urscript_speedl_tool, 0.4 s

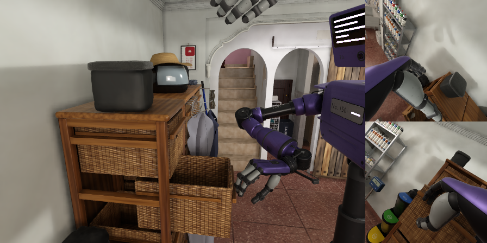R 311 622 938, -60 79 -11, -77 -61 -18, 75, tips 26 31 218, 42 133 220, 11 130 219, -17 71 116, -37 69 104. L 163 -191 677, -46 48 75, 65 -39 65, 168, tips 26 19 216, 37 -182 218, 7 -183 219, -22 -184 213, -49 -181 180. Camera 802, 0 25 97, 100 1 0

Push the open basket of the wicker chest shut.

speedl(in_tool([-0.078, 0.150, 0.120, 0.00, 0.00, 0.00]), a=5) # right
rq_move(138) # right
set_thumb([0.000, 0.000, 0.000]) # right
set_index([0.000, 0.000, 0.000]) # right
set_middle([0.001, 0.005, 0.000]) # right
set_ring([0.000, 0.000, 0.000]) # right
set_little([0.000, 0.000, 0.000]) # right
speedl(in_tool([0.000, 0.000, 0.000, 0.00, 0.00, 0.00]), a=5) # left
rq_move(0) # left
set_thumb([0.000, 0.000, 0.000]) # left
set_index([0.000, 0.000, 0.000]) # left
set_middle([0.000, 0.000, 0.000]) # left
set_ring([0.000, 0.000, 0.000]) # left
set_little([0.000, 0.000, 0.000]) # left
